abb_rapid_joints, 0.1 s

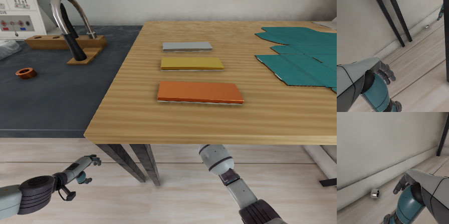R joints 59 17 -25 81 -18 -50 103, 890 -206 138, 46 32 -83, 57 -82 0, 42, tips 21 15 153, 21 101 154, 9 54 93. L joints 52 90 -64 128 -12 -36 96, 490 418 257, 1 0 -100, -100 8 -1, 60, tips 21 -17 153, 34 -98 154, 9 -98 155. Torso joints 25. Base. Head 0 50. Camera 343 0 945, 64 0 -77, 0 -100 0
T_ROB_R: MoveAbsJ [59.3,17.3,-25.3,81.4,-17.7,-50.5,103.5], vmax, fine, tool0;
T_ROB_R: g_MoveTo 42.5;
T_ROB_R: Set_thumb [21.5,14.8,153.3];
T_ROB_R: Set_index [21.3,101.3,154.5];
T_ROB_R: Set_middle [8.8,54.1,92.7];
T_ROB_L: MoveAbsJ [52.3,90.5,-64.1,128.4,-11.5,-36.0,95.6], vmax, fine, tool0;
T_ROB_L: g_MoveTo 60.4;
T_ROB_L: Set_thumb [21.3,-17.5,152.9];
T_ROB_L: Set_index [33.7,-98.2,154.5];
T_ROB_L: Set_middle [9.3,-98.3,154.6];
Set_torso [24.7];
Set_base [0.0,0.0,0.0];
Set_head [0.1,49.9];

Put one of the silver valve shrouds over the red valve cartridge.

T_ROB_R: MoveAbsJ [59.2,17.4,-25.3,81.8,-17.7,-50.6,103.4], vmax, fine, tool0;
T_ROB_R: Set_thumb [21.4,15.1,153.3];
T_ROB_R: Set_index [21.4,101.1,154.5];
T_ROB_R: Set_middle [9.1,54.1,93.4];
T_ROB_L: MoveAbsJ [52.2,90.7,-64.1,128.5,-12.0,-36.1,96.1], vmax, fine, tool0;
T_ROB_L: g_MoveTo 60.7;
T_ROB_L: Set_thumb [21.5,-17.3,152.9];
T_ROB_L: Set_index [33.7,-98.5,154.5];
T_ROB_L: Set_middle [9.2,-98.5,154.7];
Set_base [30.3,0.0,0.0];
